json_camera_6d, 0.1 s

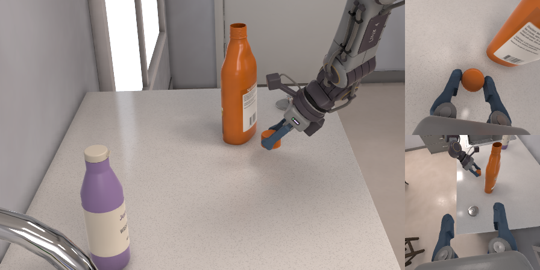R 184 -360 1371, 0 91 -42, -100 -3 -6, 72. L 140 2 1164, -60 57 57, 35 -45 82, 38. Base. Camera 1511, -4 -89 -46
{"right": {"position": [0.184, -0.360, 1.371], "rotation": [0.066, -0.420, -0.905, -0.998, -0.030, -0.059], "gripper": 0.072}, "left": {"position": [0.140, 0.002, 1.164], "rotation": [-0.722, -0.689, -0.065, 0.353, -0.447, 0.822], "gripper": 0.038}, "base": [0.000, 0.000, 0.000]}

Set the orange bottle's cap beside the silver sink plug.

{"right": {"position": [0.184, -0.360, 1.371], "rotation": [0.066, -0.420, -0.905, -0.998, -0.030, -0.059], "gripper": 0.072}, "left": {"position": [0.188, -0.023, 1.197], "rotation": [-0.675, -0.738, 0.024, 0.488, -0.422, 0.764], "gripper": 0.028}, "base": [0.000, 0.000, 0.000]}
